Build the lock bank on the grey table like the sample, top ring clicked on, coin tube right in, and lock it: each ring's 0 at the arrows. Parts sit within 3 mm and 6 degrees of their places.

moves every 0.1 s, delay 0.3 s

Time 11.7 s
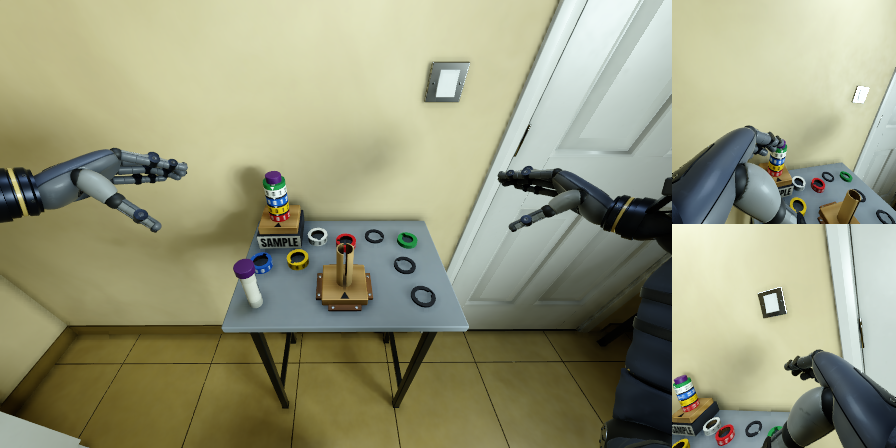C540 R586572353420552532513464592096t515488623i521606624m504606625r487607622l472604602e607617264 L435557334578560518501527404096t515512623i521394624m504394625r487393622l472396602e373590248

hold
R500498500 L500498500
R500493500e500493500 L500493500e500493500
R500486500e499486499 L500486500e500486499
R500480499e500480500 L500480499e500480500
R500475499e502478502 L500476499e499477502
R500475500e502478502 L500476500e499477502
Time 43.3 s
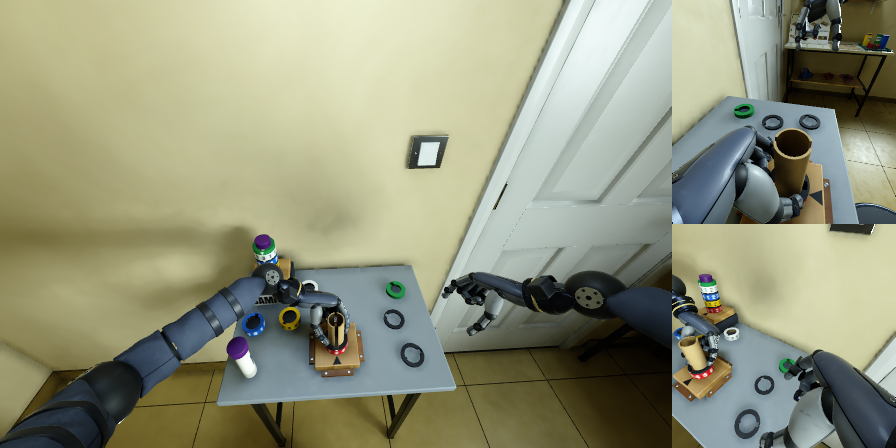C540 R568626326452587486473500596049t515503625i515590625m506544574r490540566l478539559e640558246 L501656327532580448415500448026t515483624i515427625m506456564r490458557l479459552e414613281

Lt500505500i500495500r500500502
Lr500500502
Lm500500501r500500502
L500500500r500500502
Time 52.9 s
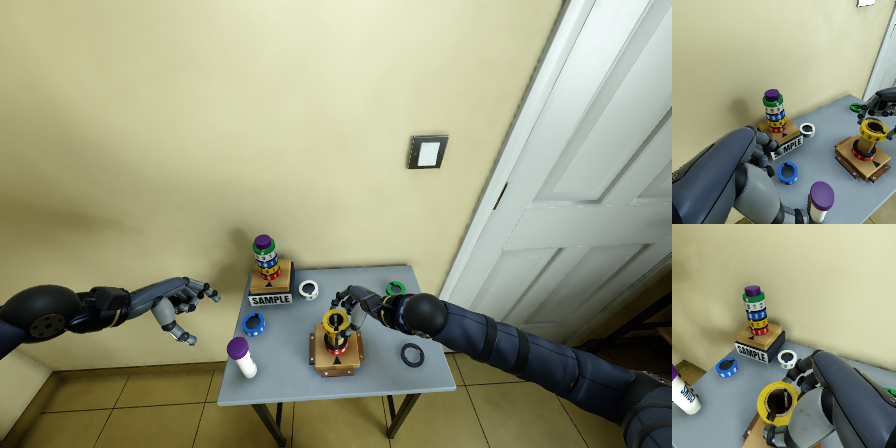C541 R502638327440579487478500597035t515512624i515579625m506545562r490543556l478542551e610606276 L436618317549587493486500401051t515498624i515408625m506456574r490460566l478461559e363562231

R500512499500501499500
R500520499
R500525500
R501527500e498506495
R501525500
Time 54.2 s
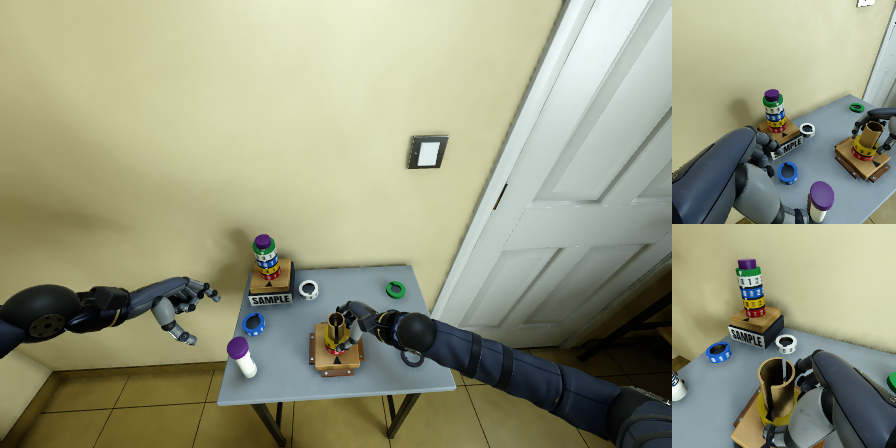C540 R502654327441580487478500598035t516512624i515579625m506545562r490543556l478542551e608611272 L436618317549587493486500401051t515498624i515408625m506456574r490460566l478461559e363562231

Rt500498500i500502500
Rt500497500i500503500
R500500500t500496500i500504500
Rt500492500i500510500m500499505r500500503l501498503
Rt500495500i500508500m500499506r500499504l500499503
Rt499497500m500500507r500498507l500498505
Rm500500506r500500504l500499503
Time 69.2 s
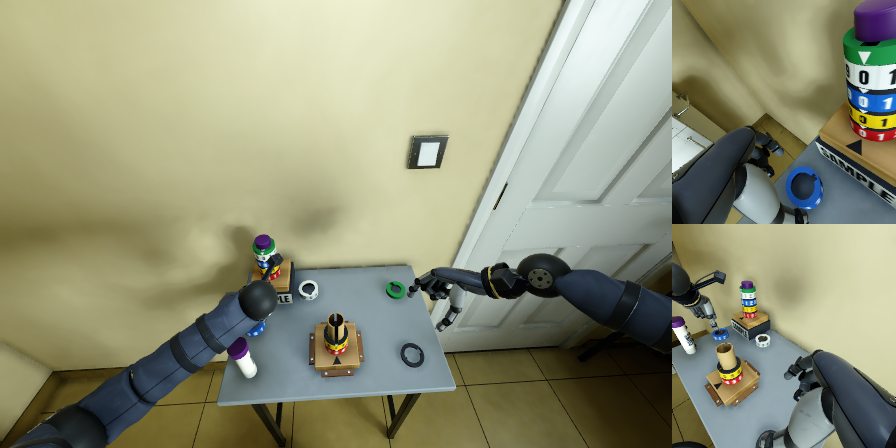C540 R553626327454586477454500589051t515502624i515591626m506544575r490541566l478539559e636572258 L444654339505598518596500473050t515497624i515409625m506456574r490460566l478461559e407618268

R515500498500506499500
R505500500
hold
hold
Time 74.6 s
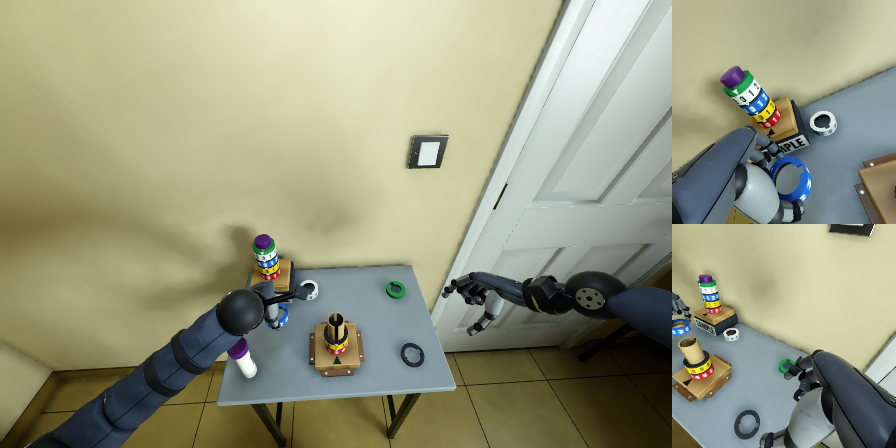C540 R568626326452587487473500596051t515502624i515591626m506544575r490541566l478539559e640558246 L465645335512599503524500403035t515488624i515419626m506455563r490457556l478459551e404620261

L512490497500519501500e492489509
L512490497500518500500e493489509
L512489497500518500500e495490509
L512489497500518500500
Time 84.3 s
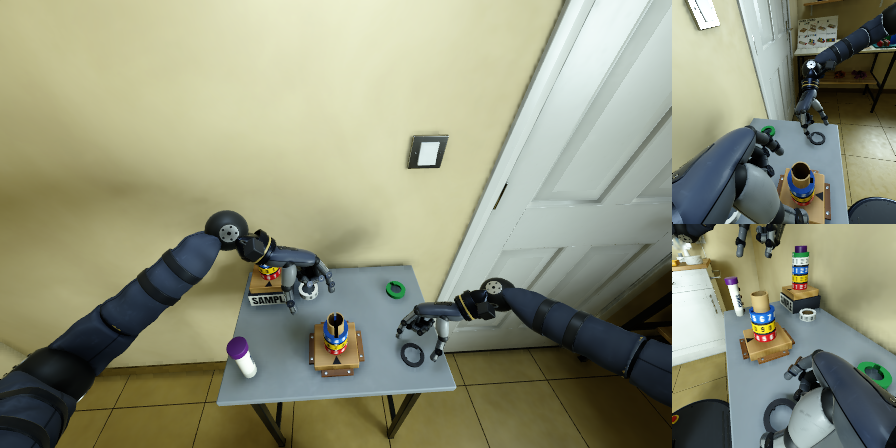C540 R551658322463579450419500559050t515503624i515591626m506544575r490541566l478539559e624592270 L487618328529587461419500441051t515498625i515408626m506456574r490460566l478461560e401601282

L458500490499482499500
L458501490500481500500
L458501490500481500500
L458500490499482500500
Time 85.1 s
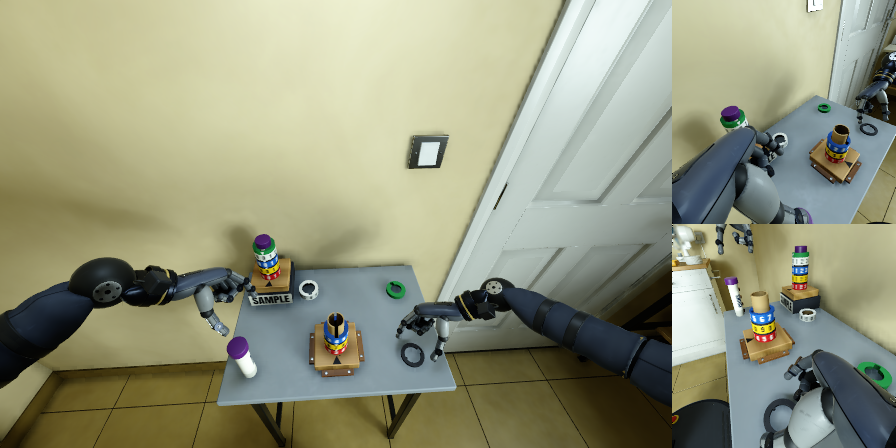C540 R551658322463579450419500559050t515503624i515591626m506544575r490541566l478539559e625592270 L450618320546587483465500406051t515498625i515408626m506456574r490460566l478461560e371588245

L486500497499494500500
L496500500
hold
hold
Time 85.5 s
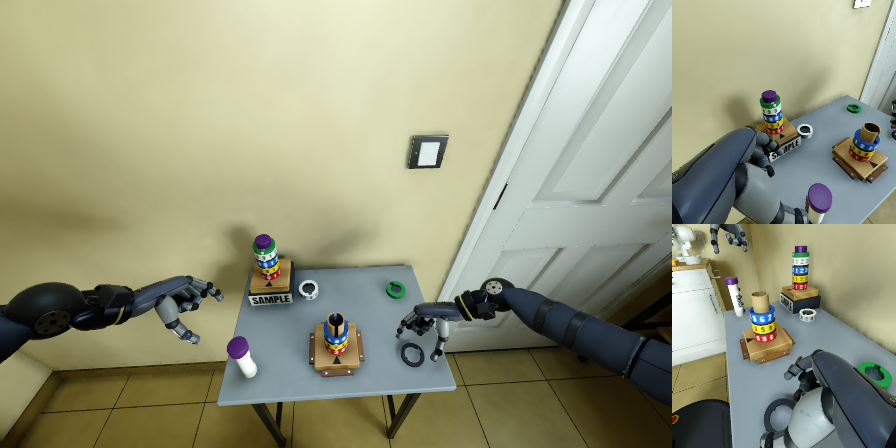C540 R551658322463579451419500559050t515503624i515591626m506544575r490541566l478539559e625592270 L436618317550586493485500401051t515498625i515408626m506456574r490460566l478461560e364567231

R500510500
R501519500
R501520500
R500517500
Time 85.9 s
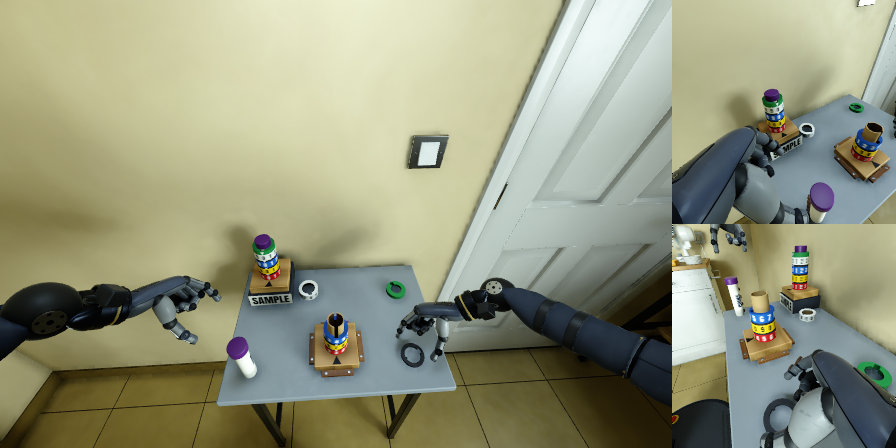C541 R551658322463579450419500559050t515503624i515591626m506544575r490541566l478539559e625592270 L436618317550586492486499401051t515498625i515408626m506456574r490460566l478461560e364566231

R500512500
R500507500
hold
R500501500
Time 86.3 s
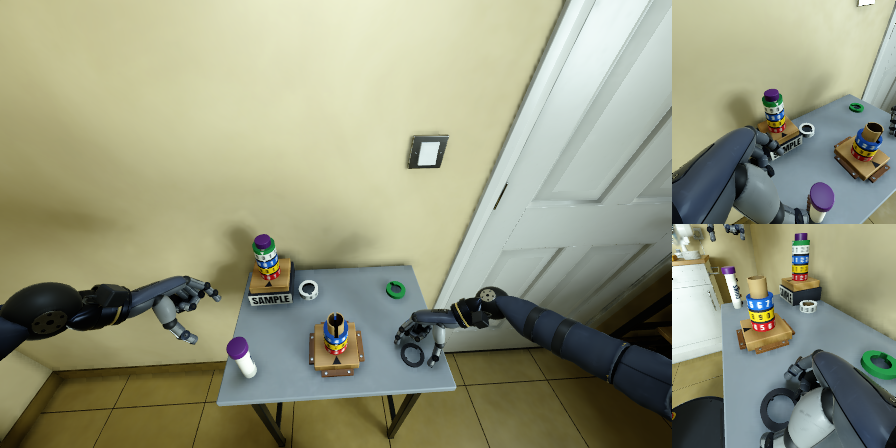C541 R551667322463579450419500559050t515503624i515591626m506544575r490541566l478539559e622596270 L436618317550586492486499401051t515498625i515408626m506456574r490460566l478461560e363566231

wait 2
Rt500504500i500497500
Rt500512500i500489500
Rt500512500i500489500
Rt500511500i500489500
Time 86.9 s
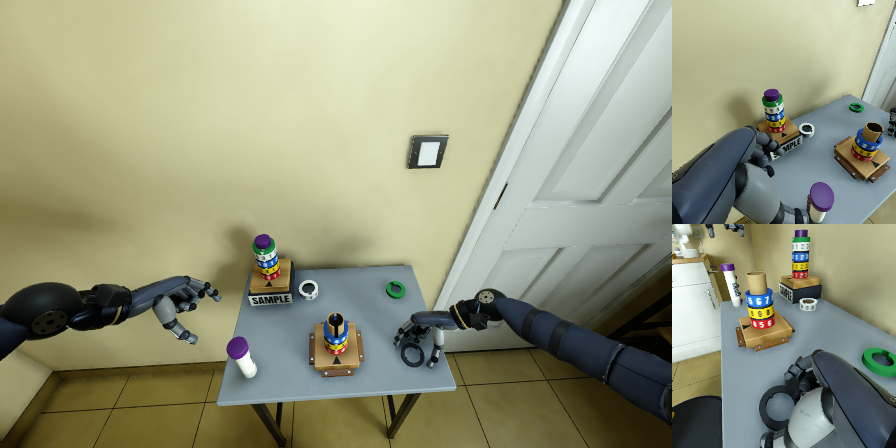C540 R551668322463579450419500559050t515503624i515591626m506544575r490541566l478539559e621597270 L436618317550586492486499401051t515498625i515408626m506456574r490460566l478461560e364566231

Rt500509500i500488500
Rt500499500i500498500
Rt500507499i500492499m500500498r500500499l501500499
Rt500510498i501490498m500500497r500500497l501500497
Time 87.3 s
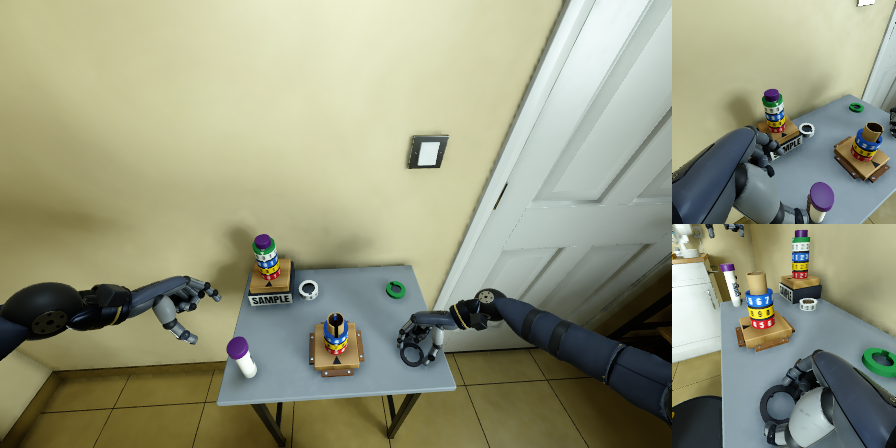C540 R551668322463579451419500559032t515515625i515579626m506544575r490541566l478539559e621597270 L436618317550586492486499401051t515498625i515408626m506456574r490460566l478461560e364566231

Ri501489498m500500497 L500500500
Rt500509499i501490498m500500497r500500497l500500497
R501500499t500511499i501489498m500500497r500500497
R501499499t500512498i501488498m500500497l500501498
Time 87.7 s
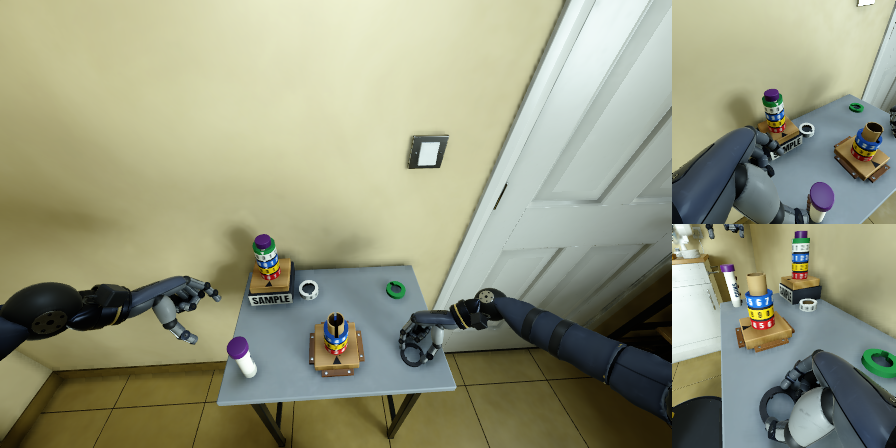C540 R551668322463579451419500559025t516519624i515574625m506544572r490541564l479539557e621597270 L436618317550586492486499401051t515498625i515408626m506456574r490460566l478461560e364566231

R500498500t500513497i501487497m500500497r500500497l501501498
R499496500t500511498i501489498m500500497l501501498
R500494500t500506499i500493499m500500497r500501497l500501498
R500491500t500508499i500492499m500500497
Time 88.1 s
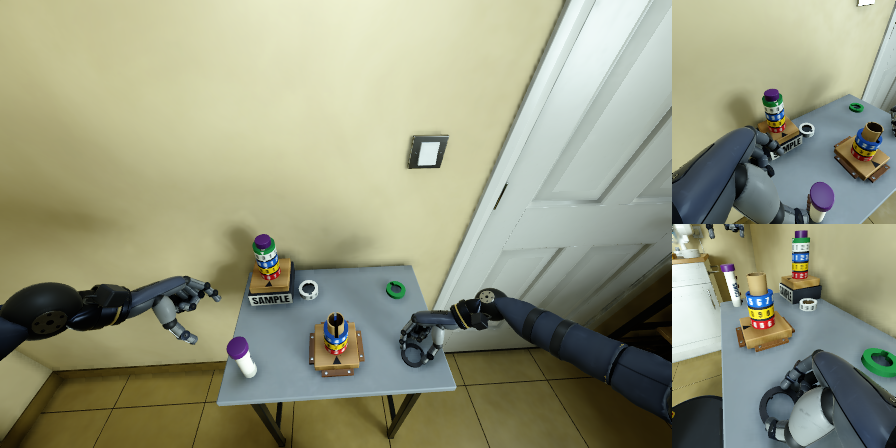C540 R551668322464579450419500559025t516519624i516574625m506544568r490541560l479540554e621597270 L436618317550586492486499401051t515498625i515408626m506456574r490460566l478461560e364566231

R499488500500501500500t500509498i501490498m500500497l500501498
R496487500499506500500t500508499i501492499m500501498r499501499l500501499e507490498
R492488500499512501500t500505499i501495499
R489488499500516502500t500506499i500494499m500500501
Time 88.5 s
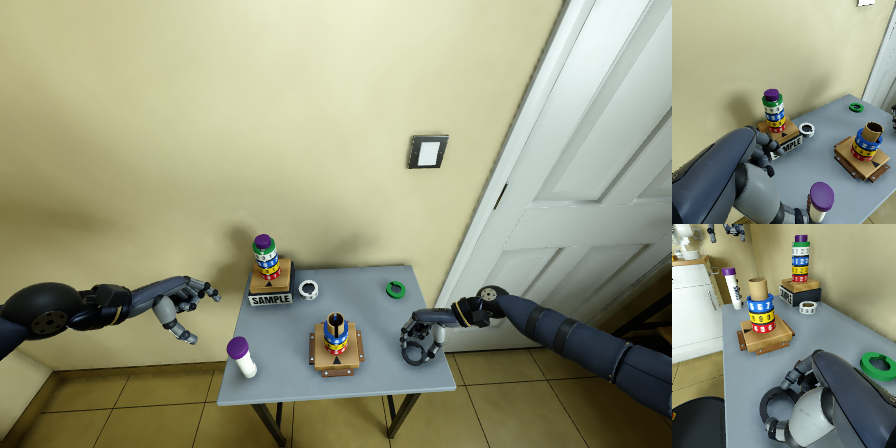C540 R551665322463579451419500559025t515519624i515574625m506544565r490541557l479541552e622596270 L436618317550586492486499401051t515498625i515408626m506456574r490460566l478461560e364566231

R488487499500517502500t500505499i500495499r500500501l500499501
R488486499499518501500t500507499i500493499
R488487499499519501500t500508499i501492499r500501500
R487486499500519502500t500510499i501491499m500500499r500501499l500500499
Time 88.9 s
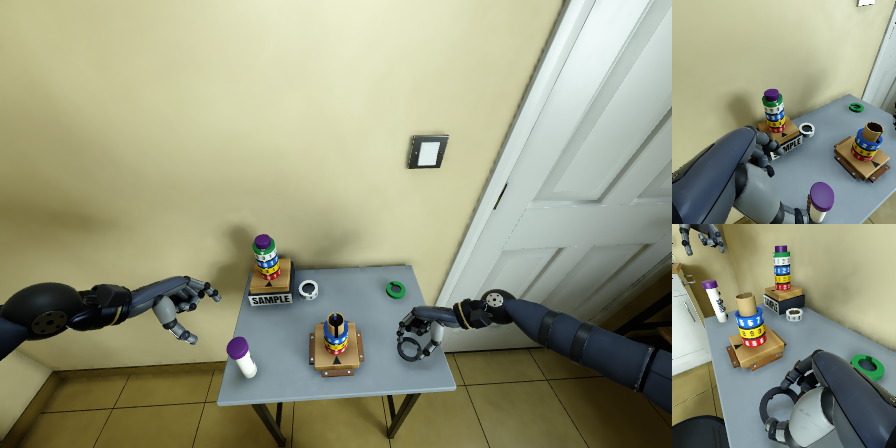C541 R547659322453578458432499574026t515518624i515574625m506545564r490542557l478542551e626592267 L436618317550586492486499401051t515498625i515408626m506456574r490460566l478461560e364566231

R487486499500517502500t501511499i502489498
R489488499500514501500t501510499i501490498m500501499r500500499l500501499
R492491499500512501500t500505499i500495499
R492492499500511502500m500500501l501500501
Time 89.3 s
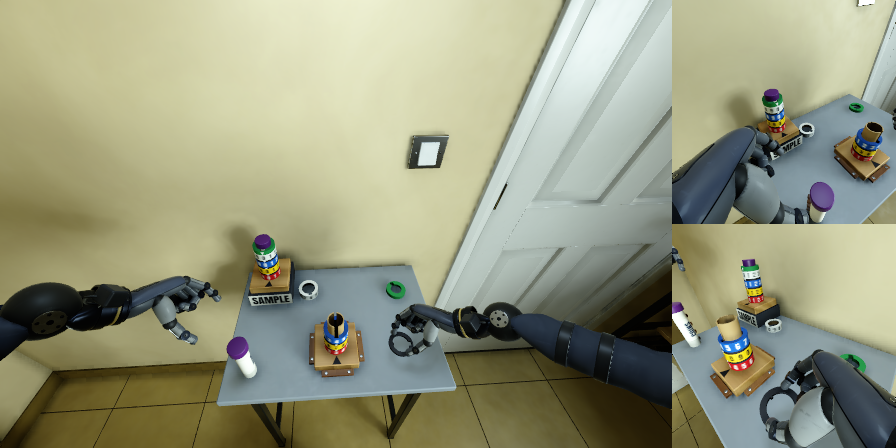C540 R541653323442577472456499590025t515519624i515574626m506544564r490543557l478541551e630586262 L436618317550586492486499401051t515498625i515408626m506456574r490460566l478461560e364566231

R491491499500511502500r500500501
R490490498500513501500
R490490499500514501500
R488488500501516501500m500500501
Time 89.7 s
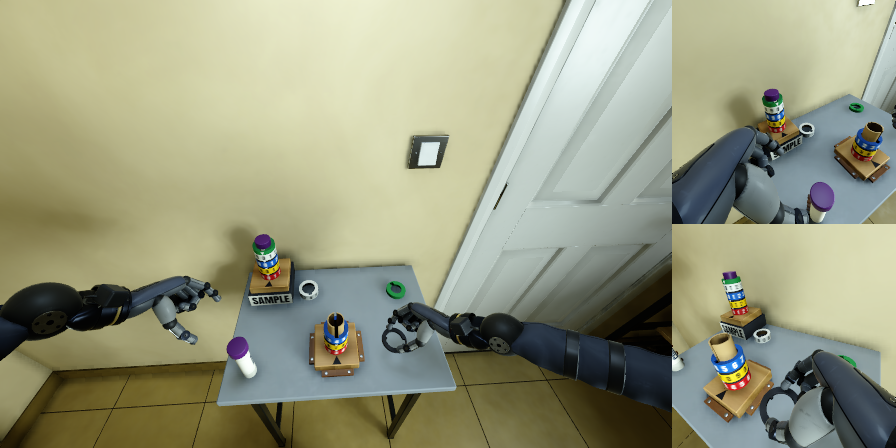C541 R537649323437576482471498596026t515518624i515573625m506545563r490543556l478542551e632582262 L436618317550586492486499401051t515498625i515408626m506456574r490460566l478461560e364566231

R487487500501518501500
R487486499501519501500t501507499i501493499
R486486499501519501500t501508499i501492499m500500499
R485486499501518501500t501510498i501490498r500500499l500500499
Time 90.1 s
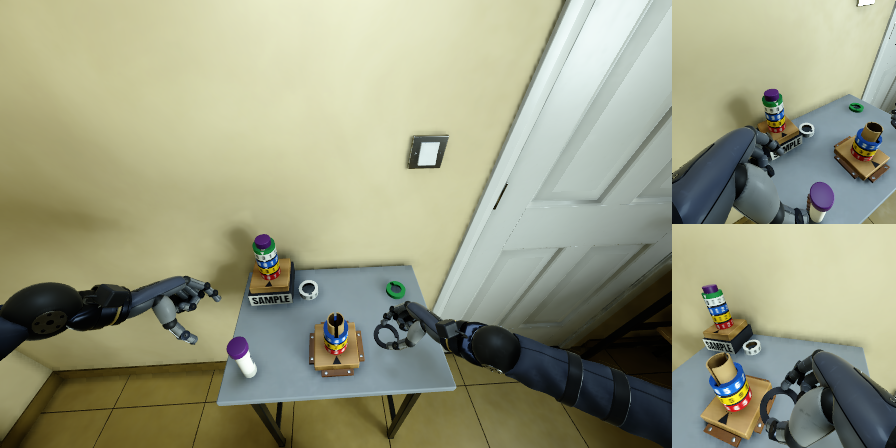C540 R531643323433574499495497600026t515518624i515574625m506545565r490543557l478541552e630593254 L436618317550586492486499401051t515498625i515408626m506456574r490460566l478461560e363566231

R485486499501518501500t500511498i501489498m500500498e469538492
R484487499501518501500t501513498i502488497e463538494
R483487499501518501500i502487497e457538496
R482489498501518501500e452536497
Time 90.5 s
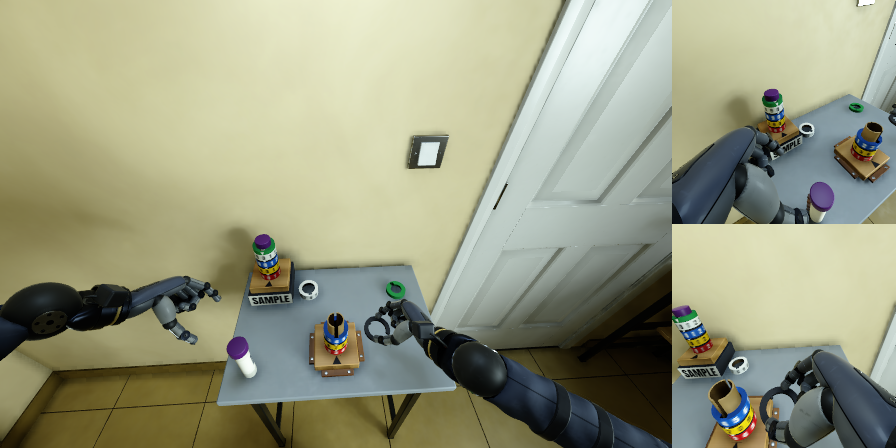C540 R525636323434573519523496597026t515518624i515573625m506545564r490543557l478541551e620609246 L436618317550586492486499401051t515498625i515408626m506456574r490460566l478461560e363566231

R482490498502518500500t501514498
R481492499502518500500
R479495499501518501500
R478497499501518501500
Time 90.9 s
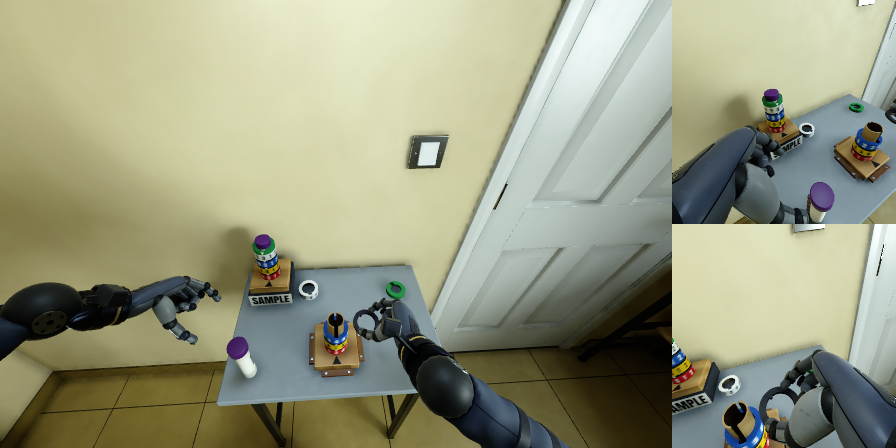C540 R519631323441571538550495586026t515518624i516573625m506545563r490543556l478541551e602625244 L436618317550586492486499401051t515498625i515408626m506456574r490460566l478461560e364566231

R478499500501517500500t501511498i501489498r500501499e447513501
R478500500502517500500t500507499i500494499e450508503
R478501500502517500500t500505499i500495499m500500501r499500500e453504501
R483504500501514500500r500499501l501500501e463501500
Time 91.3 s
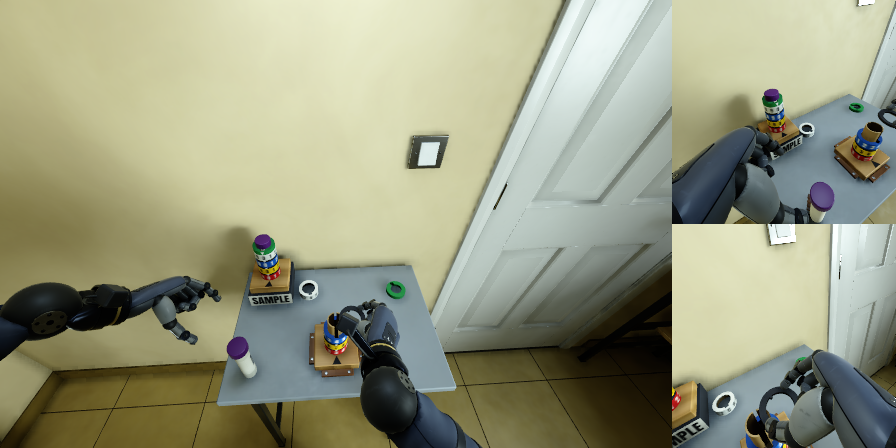C540 R511629323453569555572494569026t515518624i516573625m506545563r490543556l478541551e577636242 L436618317550586492486499401051t515498625i515408626m506456574r490460566l478461560e364566231

R488507500501509500500m500500502
R494505500501505500500t500506499r500500501
Rt500508499i500493499
Rt501509499i501492499m500500499r500500499
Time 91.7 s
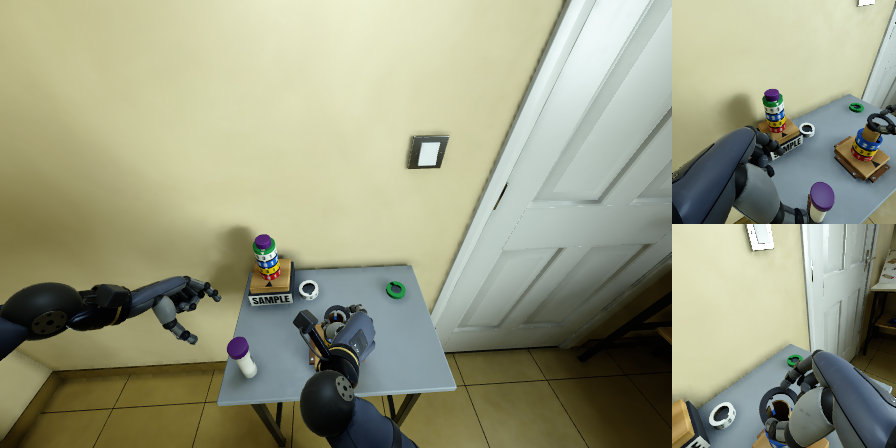C540 R503630324467568566586493551026t515518624i516573625m506545564r490543557l478541551e558639242 L436618317550586492486499401051t515498625i515408626m506456574r490460566l478461560e364566231

Rt501511498i501490498l500500499
Rt501513498i501488498m500500498
R502500501499500499500t500508499i500492499r500501499
R503501503t500505499i500495499
R502502503m500500501r500500501l500500501
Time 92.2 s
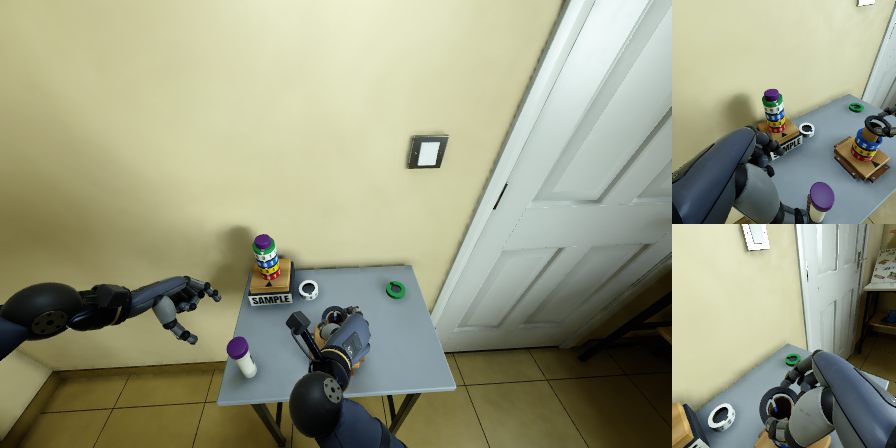C540 R502631324469568567587492548026t515518624i516573625m506545564r490543557l478541552e555639242 L436618317550586492486499401051t515498625i515408626m506456574r490460566l478461560e364566231

R501504501m500500502
R500504500
R500503500t500507499i501494499
R500502501t500508499i501492499m500500499
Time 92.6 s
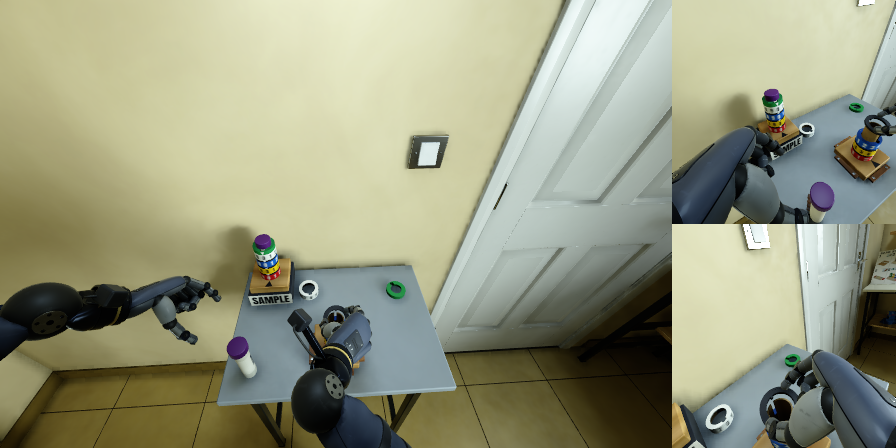C540 R503631325470568566587492548026t515518624i515573625m506545563r490543556l478541551e555639242 L436618317550586492486499401051t515498625i515408626m506456574r490460566l478461560e364566231

R500502502499500500500t501510499i501491499r500500499
R500501502497500500500t501511498i501489498l500500499
R500501502495500500500t501510499i501490498m500500499
R500501502493500500500t500505499i500495499e494499509
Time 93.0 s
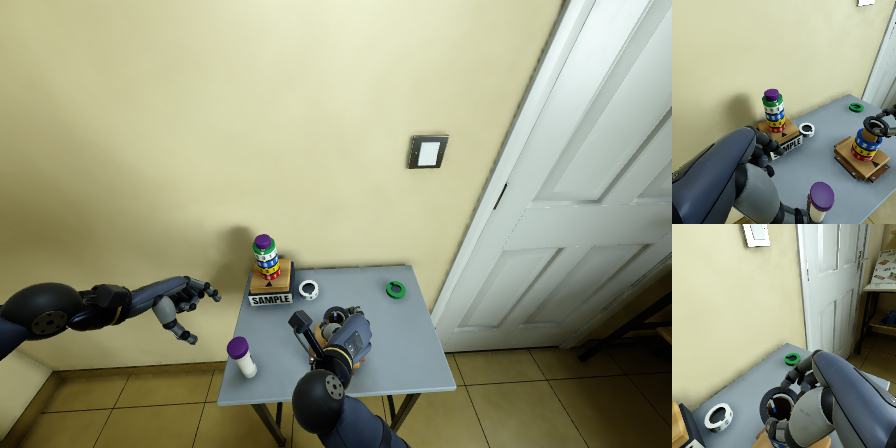C540 R503633325470568566587492548026t515518624i515573625m506545564r490543557l478541552e555639242 L436618317550586492486499401051t515498625i515408626m506456574r490460566l478461560e364566231

R500501502491500500500m500500501l501500501e494498514
R500500502492500499500r500500501e495498515
R500500501493500499500i501495499e496498513
R500500501495500500500
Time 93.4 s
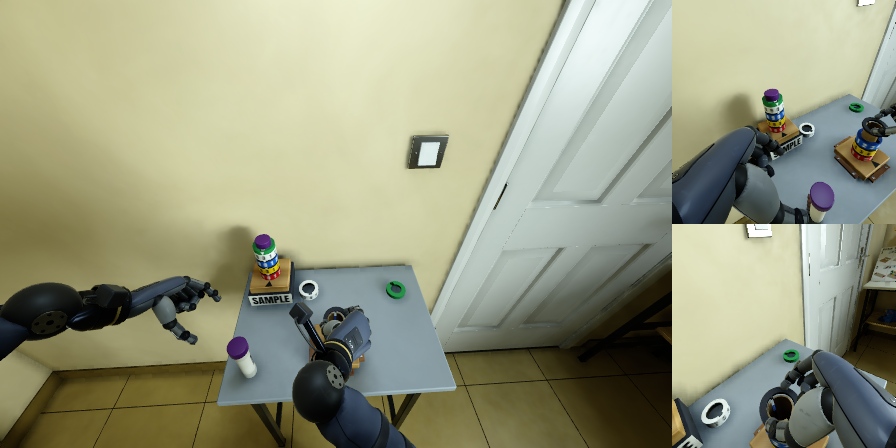C540 R503634326470573561587496548026t515518624i515573625m506545563r490543556l478541551e553638244 L436618317550586492486499401051t515498625i515408626m506456574r490460566l478461560e364566231

Rt500507499i501494499
Rt501508499i501492499
Rt501510499i501491499m500500499r499500499l500500499
Rt501512498i501488498
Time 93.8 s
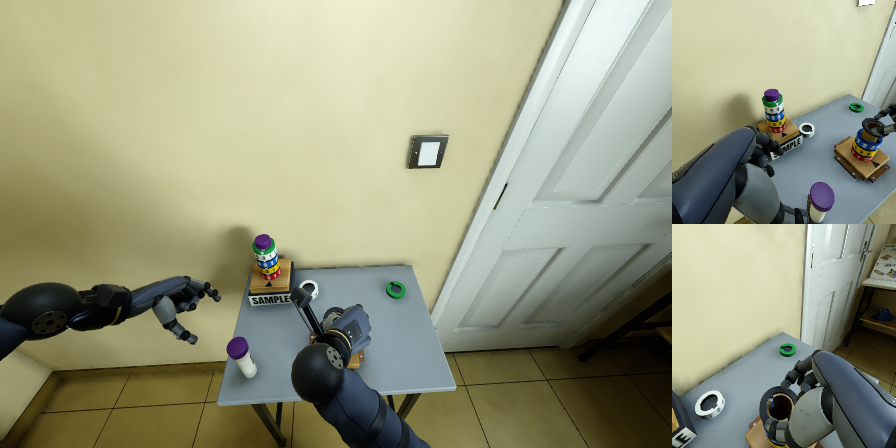C541 R502634326470579553587500549026t515518624i515573625m506545564r490543557l478541552e551638249 L436618317550586492486499401051t515498625i515408626m506456574r490460566l478461560e364566231

R500498500t501510499i501490498
R500496500t500506499i500494499
R501494500t500505499i500495499
R500492500500500499500m500500501r500500501l501500501
R499494498501501496500e501498512
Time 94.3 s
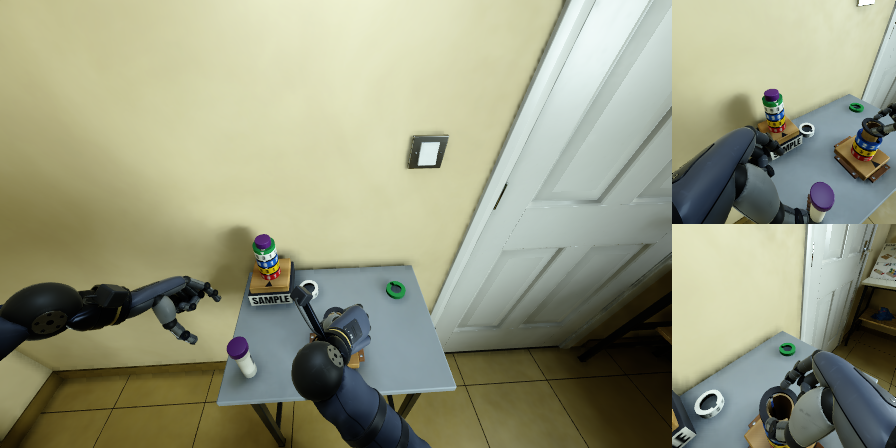C540 R502634326470579553587500549026t515518624i515573626m506545563r490543556l478541551e551638249 L436618317550586492486499401051t515498625i515408626m506456574r490460566l478461560e364566231

R499497497502502493500e502498513
R500499499t500506499m500500501
R500500499500500498500t500508499i501493499
R500499499500500499500t500509499i501491498m500500499r500500499
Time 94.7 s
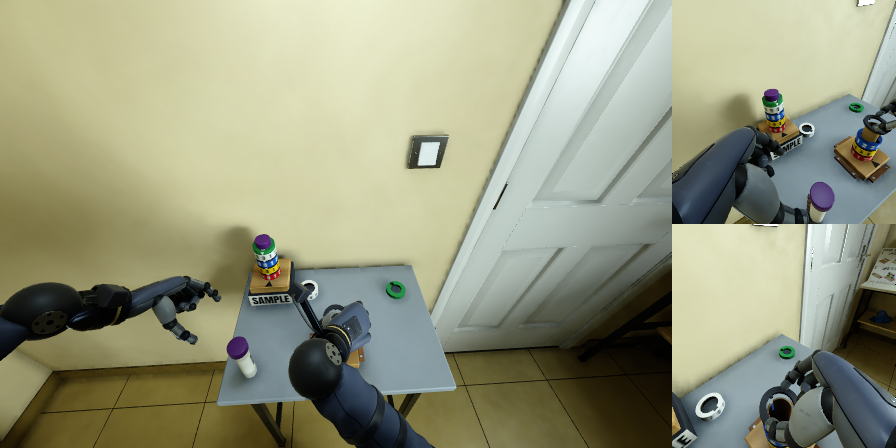C540 R502631326471580553587499548026t515518624i515573625m506545564r490543557l478541552e551637252 L436618317550586492486499401051t515498625i515408626m506456574r490460566l478461560e364566231

Rt501511499i501490498l500500499
R500500500t501508499i501493499m500500498r500501498l500501499
R499502501498501499500t500505499i500495499m500500499r500500499e499498505
R498504501496502498500m500500501r500500501l500500501e497497510
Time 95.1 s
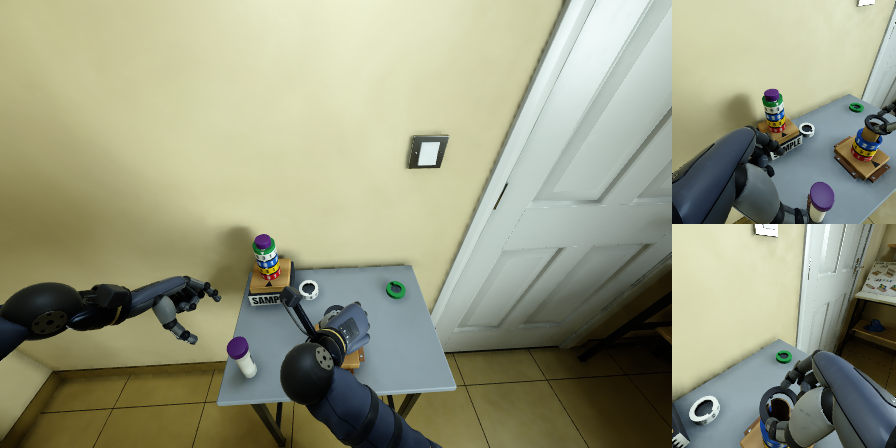C540 R503630325477580555588492547026t515518624i515573625m506545565r490543557l479541552e551637253 L436618317550586492486499401051t515498625i515408626m506456574r490460566l478461560e364566231

R499503501e499498510
R500503501499501500500t501506499i501495499e503499508
R501502501t500508499i501493499e503499505
R500502502t500509499i501492499m500500499r500500499l501500499
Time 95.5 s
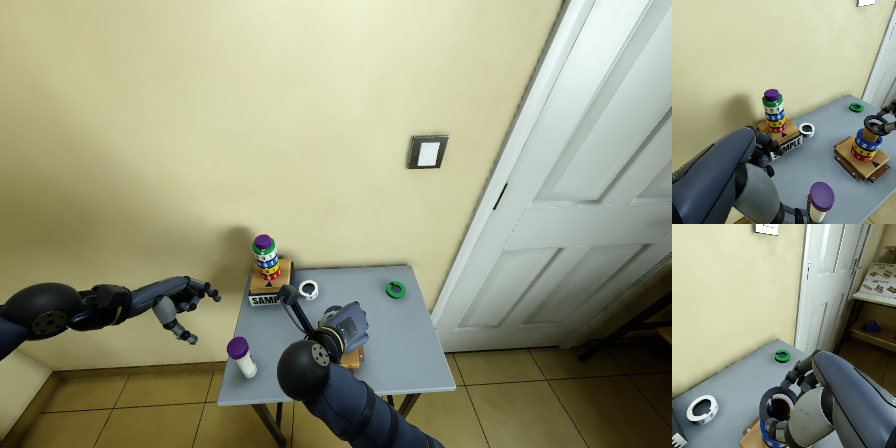C540 R502632325480582553589492546026t515518624i515573625m506545563r490543556l478542551e550636256 L436618317550586492486499401051t515498625i515408626m506456574r490460566l478461560e364566231

R500502502497500500500t501511498i501490498
R500501502494500500500t501512498i501488498
R500501502493500499500t501514498i501487497
R500501502492500499500e486499497
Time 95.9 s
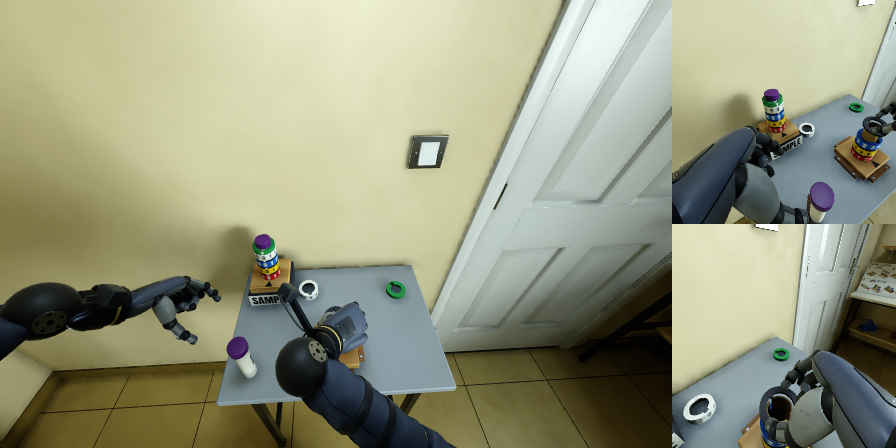C540 R502633326480583552589493545026t515518624i515573625m506545564r490543557l478541552e551636258 L436618317550586492486499401051t515498625i515408626m506456574r490460566l478461560e363566231

R500501502492500500500t500509499i501491499r500501499e483499492
R500501501494500500500t500505499i501495499e487499493
Rm500500501r500500501
Rr500499501l500500501
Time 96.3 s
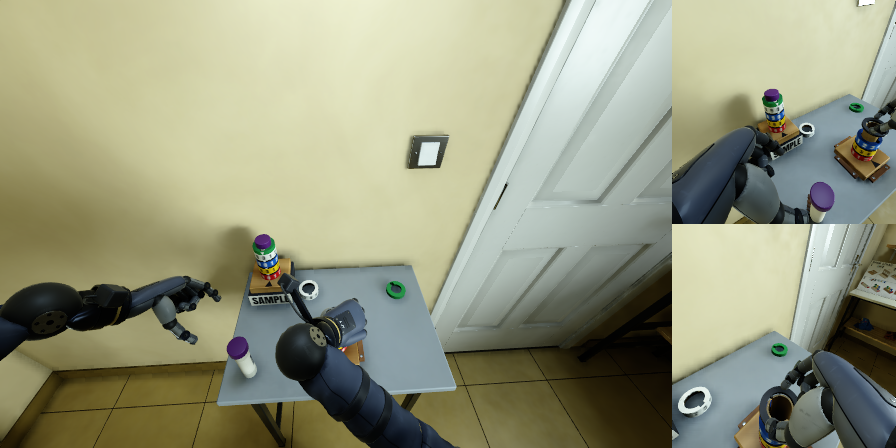C541 R502633327481588543589497546026t515518624i515573625m506545563r490543557l478541551e546635258 L436618317550586492486499401051t515498625i515408626m506456574r490460566l478461560e364566231

R500501500t500506499
Rt501508499i501493499
Rt501510499i501491499m500500499r500500499
Rt501512498i501489498l500500499
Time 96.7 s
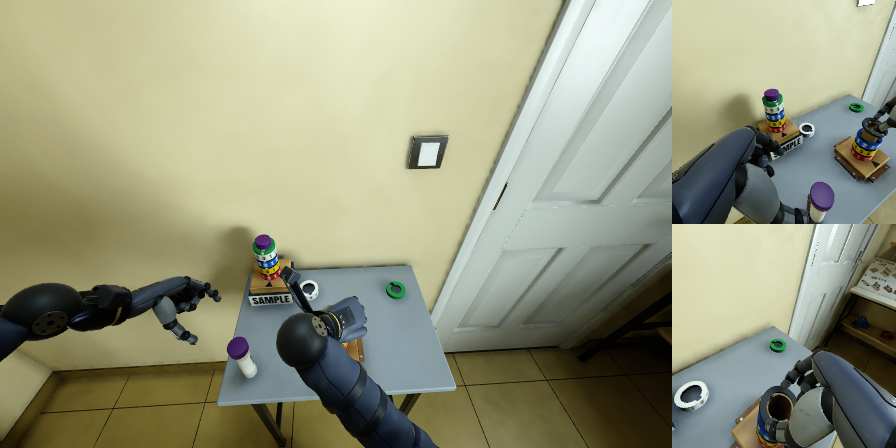C540 R502634327481590539589499546026t515518624i515573625m506545564r490543557l478541551e543635256 L436618317550586492486499401051t515498625i515408626m506456574r490460566l478461560e364566231

R500500501t501513498i501488498
Rt501514498i501487498r500501499
hold
R500500500t501512498i501489498
Rt501513498i501487497
